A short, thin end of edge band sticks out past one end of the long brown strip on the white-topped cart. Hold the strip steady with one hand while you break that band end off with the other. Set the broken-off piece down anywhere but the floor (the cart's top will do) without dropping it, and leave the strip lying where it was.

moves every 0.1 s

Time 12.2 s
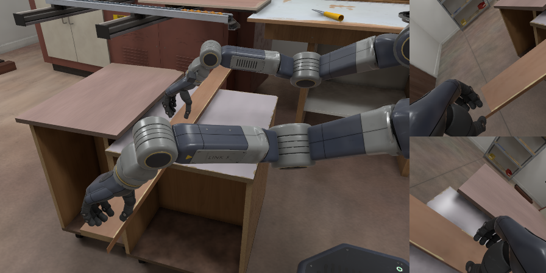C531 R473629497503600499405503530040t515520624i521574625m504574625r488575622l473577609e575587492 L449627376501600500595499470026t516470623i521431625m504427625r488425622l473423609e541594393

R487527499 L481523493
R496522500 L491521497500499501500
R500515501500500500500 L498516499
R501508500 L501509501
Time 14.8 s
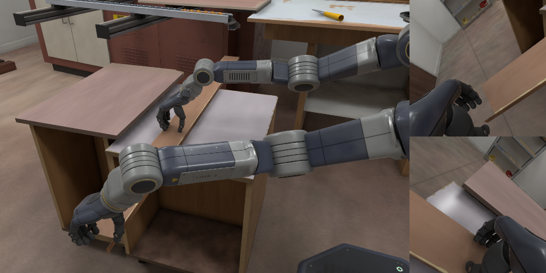C531 R468641497501600500405501530038t515520624i521572625m504574625r488575622l473577609e572588487 L443636374500600500596500471039t515480624i521426625m504426625r488425622l473423609e539595389

R504511500t500499500i501505501 L502503501t500494500i500505500m500505500r500505500l500505500
R504512500m500502501 L504510501
Ri501506501 L504516501i500505500m500505500r500505500l500505500
R504513499t499499501 L502516501501499500500t500495500i500505500m500505500r500505500l500505500
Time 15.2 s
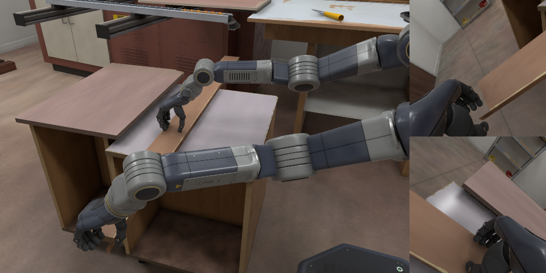C531 R468641497500600500404500530038t515520624i521572625m504573625r488575622l473577609e572588487 L445641374500600500596500471028t515475624i521431625m504431625r488430622l473428609e540597389

Ri501507501 L501513501t500496500i500505500m500505500r500505500l500505500
L500509501500500500500t500496500i500505500m500505500r500505500l500505500
Rm500503501 L500505501t500496500i500505500m500505500r500505500l500505500
Ri500507501 Lt500496500i500505500m500505500r500505500l500505500
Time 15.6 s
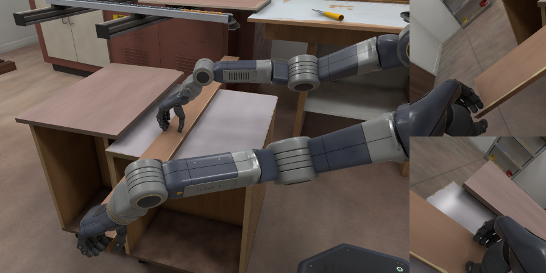C531 R468641497501600500405501530039t515520625i521573625m504574625r488575622l473577609e571588487 L445644374500600500596500471017t515470624i521437625m504437625r488436622l472434609e541599388

Rt499498500 Lt500496500i500505500m500505500r500505500l500505500
Lt500496500i500505500m500505500r500505500l500505500
Lt500495500i500505500m500505500r500505500l500505500
Lt500495500i500505500m500505500r500505500l500505500
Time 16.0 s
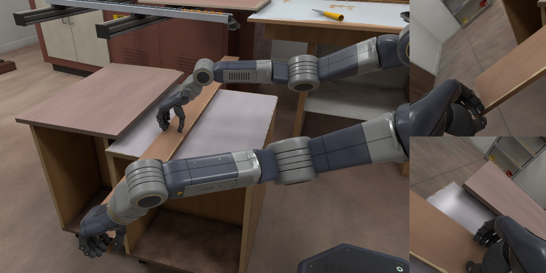C531 R468641497501600500404501530039t515520624i521573625m504574625r488575622l473577609e571588487 L445644374500600500596500471006t515465625i521443626m504444625r488443622l472441609e541599388

Ri501508501 Lt500495500i500506500m500505500r500505500l500505500
L499501500t500495500i500506500m500505500r500505500l500505500
Ri501508502m500503502 Lt500495500m500501500r500504500l500504500
Rt500497500m500504502 Lt500498499i500503499m500501499r500506500l500506500
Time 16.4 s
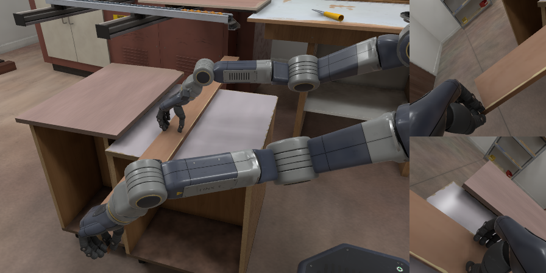C531 R468641497501600500404501530039t515520624i521573625m504574625r488575622l473577609e571588487 L445644374500600500596500471000t515461625i521447626m504447626r488448622l472446609e541599388

Ri500508502 Lt501489496i499507497m500503498r500505500
Rt500499500 Lt502480491i499512495m500506497l501504500
Rt500501500i500509501 Lt503476489i499515493m500508496
Rt500502500i501510501 L500500501500499500500
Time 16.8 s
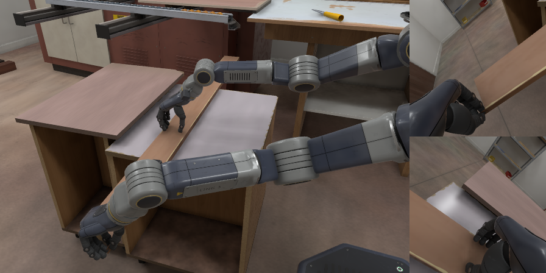C531 R468640497500600500404500529041t515518624i521573626m504574626r488575622l473577609e572588487 L445644374500600500596500471000t516458624i523448626m503447625r488452622l473451609e541599388

L500500501500497500500
Rm500504501 L500500500500495500500
L500500500500494500500
Ri501511501 L499500498500492500500i495514494
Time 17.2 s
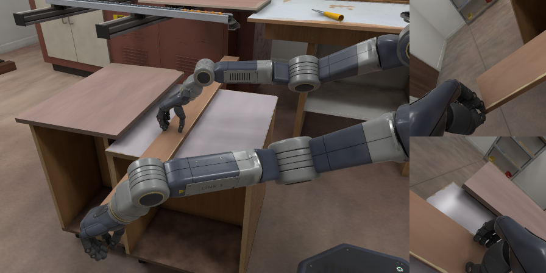C531 R468640497500600500404500530040t515519624i521573626m504574626r488575622l473577609e572588487 L445645374500600500598500479000t516459624i525449625m503447625r488453622l473451609e542599389

Rt500501500 L499499497500491500500
Ri501511500 L499499495500491500500e501497504
Ri501511500m499504500 L498500493500491500500m502509496e500496504
Ri501511500 L498500494500491500500
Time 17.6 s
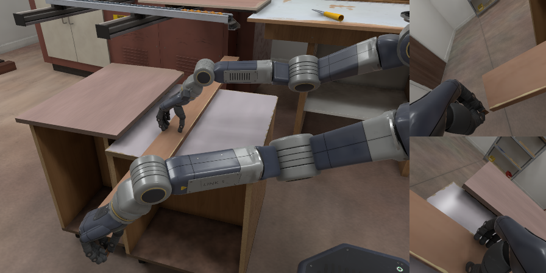C531 R468641497500600500404500529042t514519624i521577625m504575625r488575622l473577609e572588487 L444644372500600501600500492000t515458624i521448626m504447625r488453622l473451609e543599391

Rt501501500m500503501 L498500496499492500500
Rt501503499i500505500m500502500 L499500497499493500500
Rt501509499i500497500m500498500 L499500498500495500500
Rt502516497i499492499m500495499
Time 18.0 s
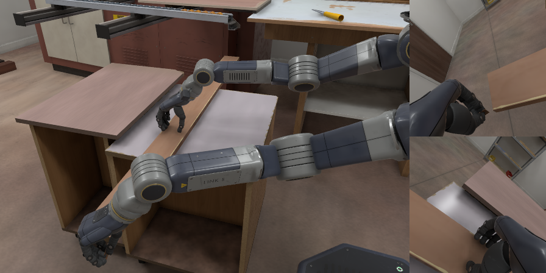C531 R468641497500600500404500529039t515522624i521577625m504575625r488575622l473577609e571588487 L444644370499600501600501501000t516458624i521448626m505447625r488453622l473451609e543599391

Rt502524494i499487498m501493499
R505513500i499487498m501493499
R506513500500500497500t499486502i500499501m500502501
R507513500i501504502m500505502
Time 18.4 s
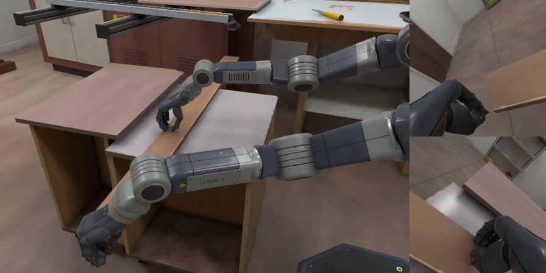C531 R468641497499600500404499529021t516533622i520569623m504569624r488575622l473577609e571588487 L443644370499600501600501501000t516458624i521448626m505447625r488453622l473451609e543599391

R507513500i501507503m499507502 L501500500
R506514500t499489502i501508502m500507502
R505515500t499492502i501508502
Rt499493502i500509502m500505502
